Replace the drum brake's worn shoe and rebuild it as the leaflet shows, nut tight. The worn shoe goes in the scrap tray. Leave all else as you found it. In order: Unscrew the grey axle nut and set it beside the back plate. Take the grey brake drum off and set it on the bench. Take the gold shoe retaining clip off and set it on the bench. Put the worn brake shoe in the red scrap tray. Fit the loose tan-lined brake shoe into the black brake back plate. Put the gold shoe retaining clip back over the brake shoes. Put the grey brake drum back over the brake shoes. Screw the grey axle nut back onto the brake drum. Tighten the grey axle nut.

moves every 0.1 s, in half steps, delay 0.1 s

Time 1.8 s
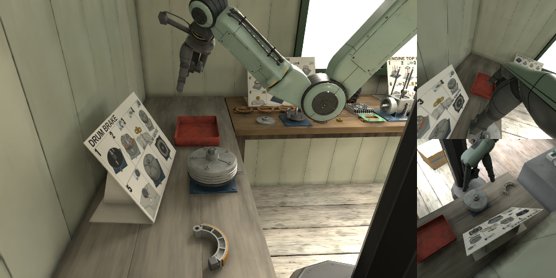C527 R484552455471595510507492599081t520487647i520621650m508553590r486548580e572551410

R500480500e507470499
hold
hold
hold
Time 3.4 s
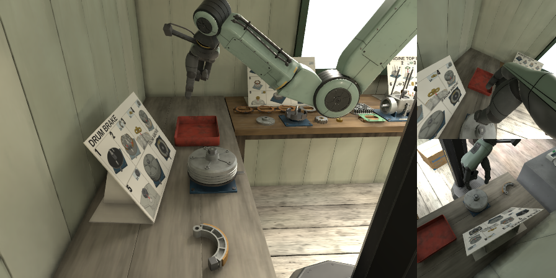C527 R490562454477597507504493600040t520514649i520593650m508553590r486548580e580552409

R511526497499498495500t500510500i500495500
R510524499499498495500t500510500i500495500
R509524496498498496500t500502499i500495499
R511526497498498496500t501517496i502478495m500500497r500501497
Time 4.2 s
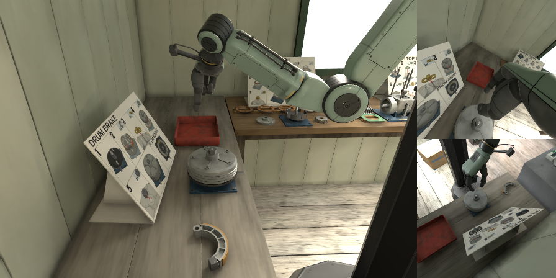C527 R494574453484599505502496600021t519528649i520583650m508552590r486548580e585554408

R510524499499498495500
R510524499
R511526497500498496500
R511526497499498495500
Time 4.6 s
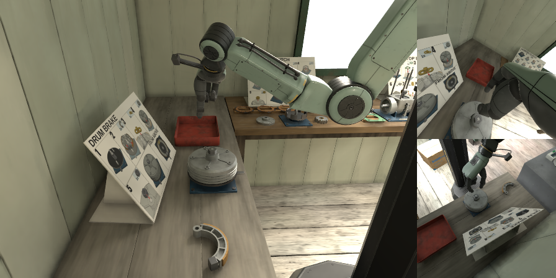C527 R497579452487599504500496600021t519528649i520583650m508553590r486548580e588555408

R509526496
R509526496498498496500
R511526497499498495500
R511524497
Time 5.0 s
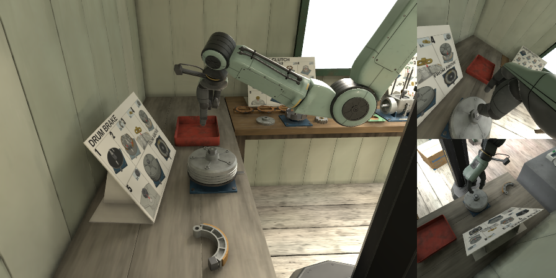C527 R499585452491600502499498600021t519528649i520583650m508553590r486548580e590556408

R511526497500498496500
R511526497499498495500
R511526497498498496500
R510524499498498496500
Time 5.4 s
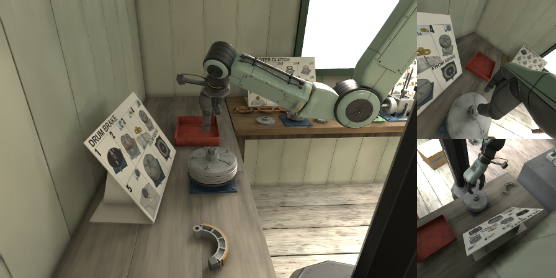C527 R502591451494600501497499600021t519528649i520583650m508553590r486548580e593557407

R510526499499498495500
R511526497
R511526497500498496500
R511526497500498496500
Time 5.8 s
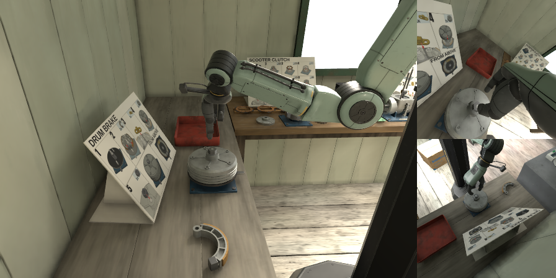C527 R504597450497600501496499600021t519528649i520583650m508553590r486548580e595558407

R509524496499498495500
R509522496
R505514499
hold
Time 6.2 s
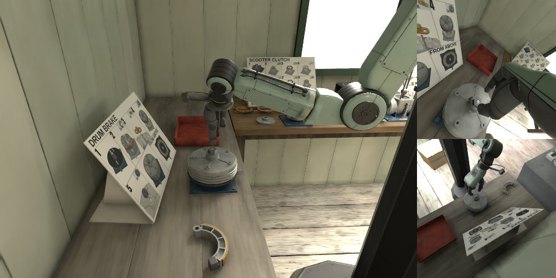C527 R506601450500600500495500600021t519528649i520583650m508553590r486548580e596559407

hold
hold
R502522501
R501544503
R500546500
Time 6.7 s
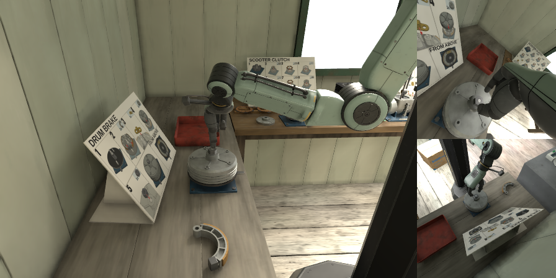C527 R506606450500600500495500600021t519528649i520583650m508553590r486548580e597559407

R500536500
R500522500
hold
hold
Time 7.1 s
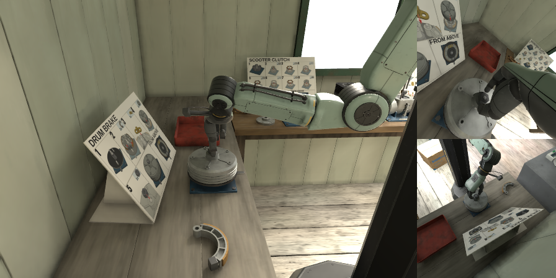C527 R506611450500600500495500600021t519528649i520583650m508553590r486548580e597559407

hold
Rt500502500i499499500
Rt500505500i500496500
Rt500505500
Rt500505500i500495500
Rt500504500i500496500
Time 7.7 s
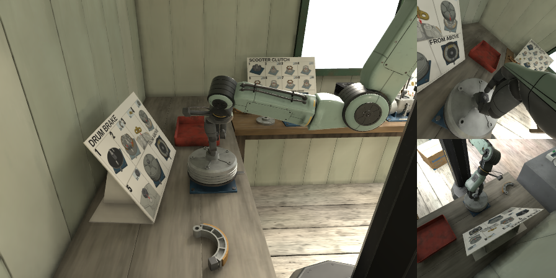C527 R506611450500600500495500600015t519533649i520580650m508552590r486548580e597559407

R500500500500496500500t500504500i500495500
R500500500500472500500t500499500i500495500
R500500500500448500500t501515496i502485496m500500498r500500498
R502500501500438500500t504532488i506469487m500499496r500500496
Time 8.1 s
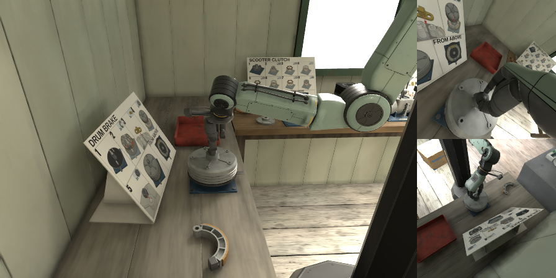C527 R506611450500600500481500598012t519534649i520577651m508552590r486548580e602560407

R503498499500440500500t505545479i508458478
R500498500501464503500m500500496r500500496
R498498499501488503500t508543480i502458478m500500496r500500497
R502496501500498500500t510544480i505459478m500500496r500500497
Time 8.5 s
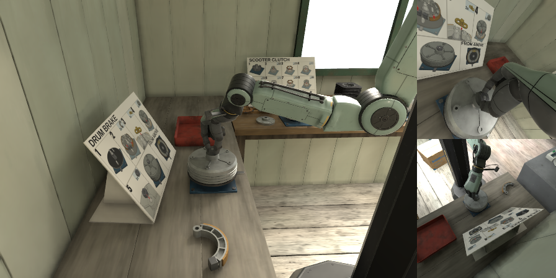C527 R506612450500600500449500586008t516537648i523575650m508552585r486548575e609562406

Rt511543480m500500496r500501497
hold
R502498501500496500500t512544480m500500496r500501497
R502498501500476500500
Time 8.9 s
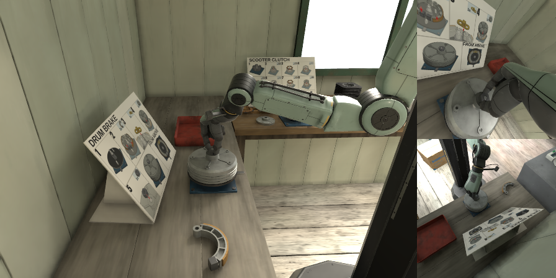C527 R506611450500600500448500586008t516537648i522575650m508552580r486549572e609562406

R502498501500456500500t512544479i507459479m500501497r500501497
R502498501500446500500
R502498501499442502500
R501498498499442502500t507544479m500501499r500501499
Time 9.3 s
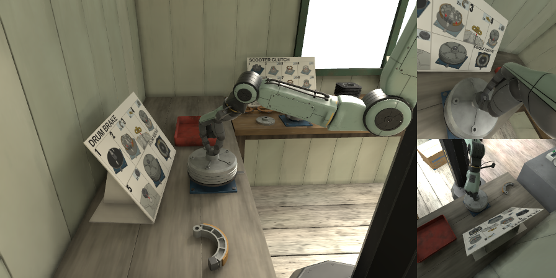C527 R506611450501600500423501564009t521536648i521575650m508553577r486550568e614563407

R501498498501444503500
R500498500499444502500
R500498500500444500500
R501498498500442500500
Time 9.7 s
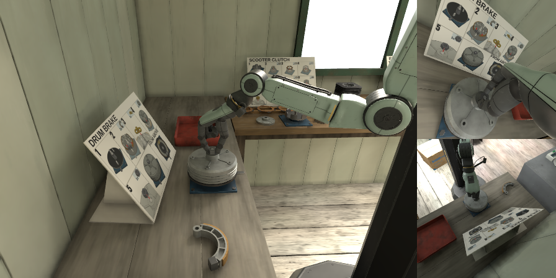C527 R506611450500600500403500525009t522537648i521576650m508554576r486551568e613562410

R501498498500442500500
R500498500498442499500t505543480i509458478
R501498498498438499500
R501498498500432500500
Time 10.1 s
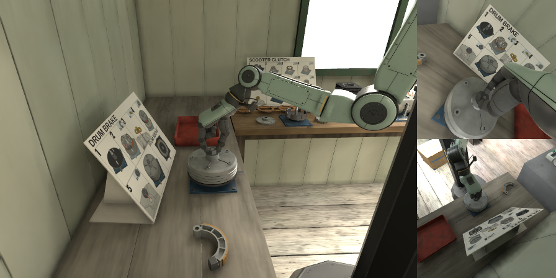C527 R506611450500600500402500481009t522537648i521576650m508554576r486551568e606560416

R502498501500428500500
R502498501498424499500
R500498500498420499500
R500500500498416499500
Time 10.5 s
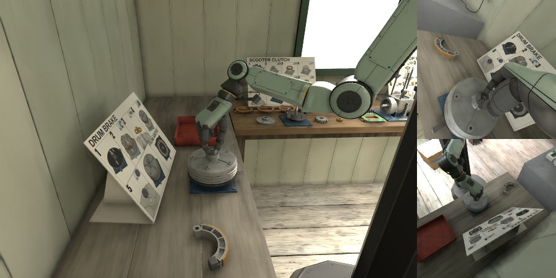C527 R506611450500600500427500431009t521537648i521576650m508554576r486551568e593555426

R502500501500412500500
R502498501501412498500
R500498500501414498500t504543480
R500500500501416498500
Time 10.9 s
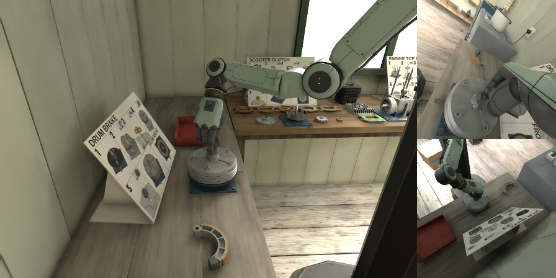C527 R506611450499600500485500401009t521537648i521576650m508554576r486551568e575543435

R502498501501416498500
R502498501501416498500
R500498500501416498500
R500498500501414498500
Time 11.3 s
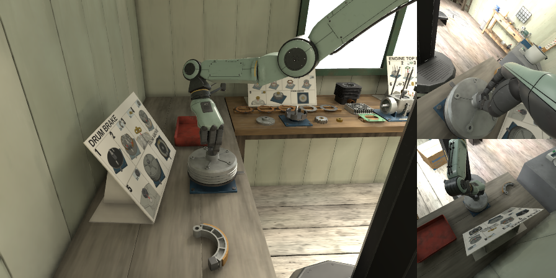C527 R506611450499600500547500412009t519537648i521576650m508554576r486551568e559529437

R500498500501412498500
R500498500501436498500
R500498500502472501500
R500498500502494501500
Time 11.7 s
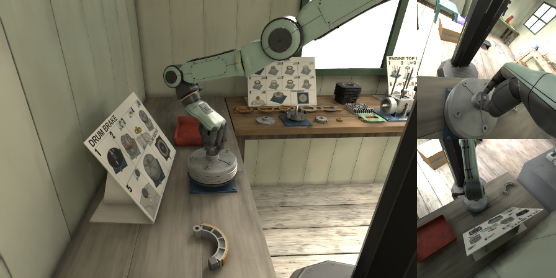C527 R506611450500600499585499447009t519537648i521576650m508554576r486551568e551522433

hold
hold
R500498500500500500500t506541482i508459479
Rt503521494i504479493
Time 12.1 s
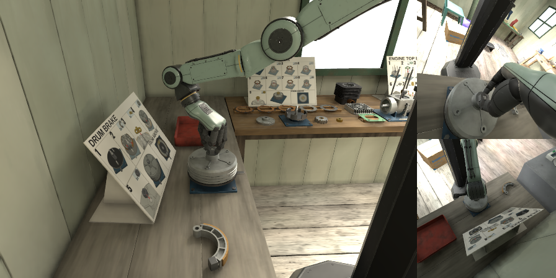C527 R506611450500600500586500449009t519537648i521576650m508554576r486551568e551522432

Rt499500500i500499500
Rt500499500i499501500
R500500500
Rt501500499i500500499
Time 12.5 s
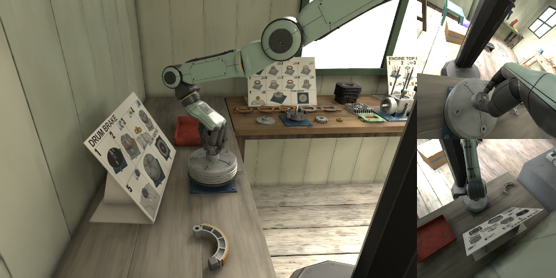C527 R506611450500600500586500449013t519534649i521578651m508554576r486551568e551522432

R500500500500506500500t501500499i500501499
R500500500500538500500t500495500i499504500m500500501r500499501
R500500500500570500500t501492500i499508500m500498505r500498506
R502500501500584500500t500494500i499506500m500499509r500497508
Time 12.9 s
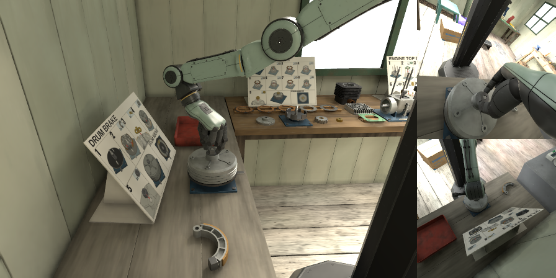C527 R506611450500600500575500433017t519532648i520581650m508554577r486551568e554525435

R502500501499586502500t500498500i500502500r500498508
R503500499499586502500i500499500m500500507r500499506
R503500499499586502500m500499504r500500504
R501502498499586502500m500500503
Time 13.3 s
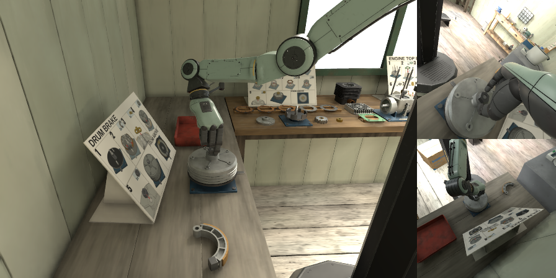C527 R506611450500600501519501402022t519528648i520585650m508552586r486548578e570539436

R501502498499586502500m500501502
R501502498499588502500
R501500498499588502500
R501500498499588502500m500500501
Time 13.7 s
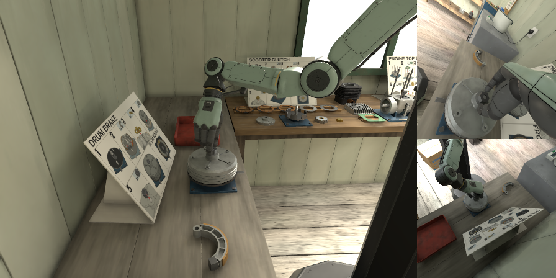C527 R506611450501600501463501407022t519528648i520585650m508553589r486548579e583549432

R501500498499588502500
R501502498499582502500
R501502498501576503500
R501500498502572501500
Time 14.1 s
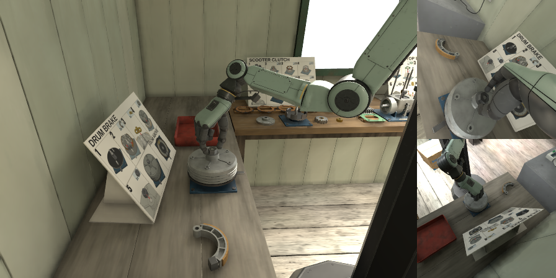C527 R506611450501600499411501455022t519528648i520585650m508552589r486548579e603559419

R501500498502566501500
R500500500502564501500
R500500500502562501500
R501500498502558501500
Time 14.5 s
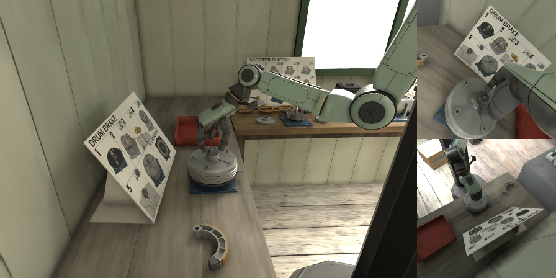C527 R506611450501600499400501503022t519528648i520584650m508552589r486548579e611562411

R501500498502556501500
R498500499502556501500
R499500497502556501500
R501500498502556501500
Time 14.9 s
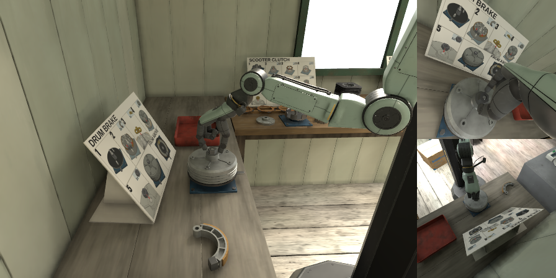C527 R506611450500600499408500540022t519528648i520584650m508552589r486548579e614563408

R500500500501556498500
R498500499501556498500
R498500499501560498500
R500502500501564498500
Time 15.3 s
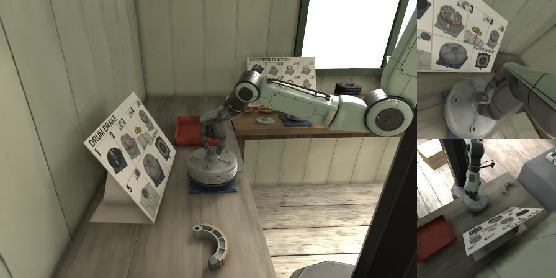C527 R506611450500600499438500578022t519528648i520584650m508552589r486548579e610562407

R498500499500566500500
R499500497501570498500
R500500500501574498500
R500498500501562498500
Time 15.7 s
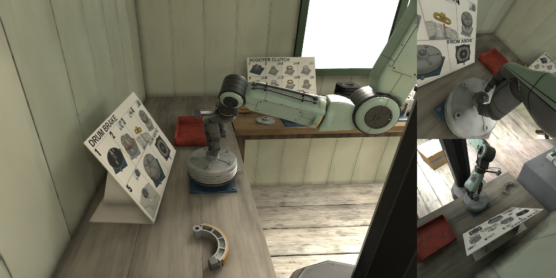C527 R506611450499600500486500599022t519528648i520584650m508552589r486548579e598559407

R500500500499532497500
hold
hold
hold
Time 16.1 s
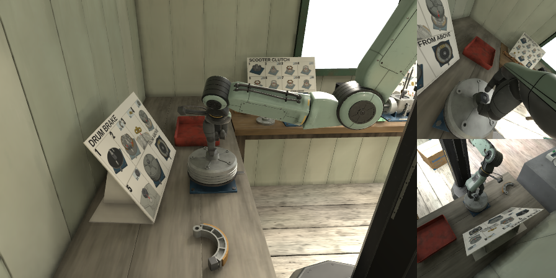C527 R506611450500600500507500600022t519528648i520584650m508552589r486548579e594558407

R500500500500498500500t500502500i500497500
R498500499500496500500t500504500i500495500
R500500500500496500500
Rt500503500i501495500
